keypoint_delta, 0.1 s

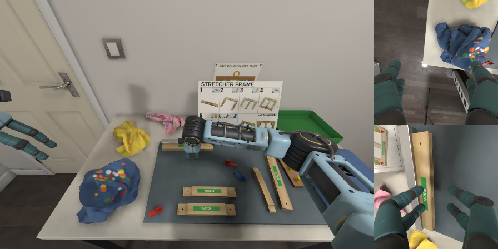R 22 495 391, 0 92 39, -1 39 -92, 39, tips 18 -28 131, 19 27 131, -19 28 131, -19 -27 130. L -417 274 205, 0 100 0, 99 0 14, 112, tips 19 66 131, 19 -66 131, -19 -66 131, -19 66 131. Base. Camera 1356, 0 66 75, 100 0 0

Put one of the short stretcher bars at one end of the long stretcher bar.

R523494455500522460500501473t500503499i500496499m500495499r500504499 L500500500500500500500500500
